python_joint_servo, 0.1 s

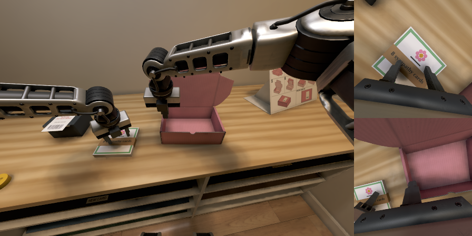R joints 111 3 -109 82 -81 73 77, 485 45 113, 26 -1 -96, 0 -100 1, 0. L joints 104 51 -115 115 -104 76 101, 441 237 33, 23 16 -96, 56 -83 0, 60. Torso joints 319. Base. Head 0 40. Camera 125 0 401, 76 0 -64, 0 -100 0
right.servo_j([1.940, 0.047, -1.902, 1.433, -1.418, 1.271, 1.343])
right.gripper.move(0.000)
left.servo_j([1.812, 0.885, -2.002, 2.015, -1.823, 1.332, 1.764])
left.gripper.move(0.060)
torso.move(0.319)
base.move(0.000, 0.000, 0.000)
head.move(0.001, 0.701)

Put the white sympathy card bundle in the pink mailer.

right.servo_j([1.911, -0.083, -1.886, 1.309, -1.410, 1.280, 1.357])
left.servo_j([1.867, 0.924, -2.005, 2.031, -1.786, 1.337, 1.671])
left.gripper.move(0.020)
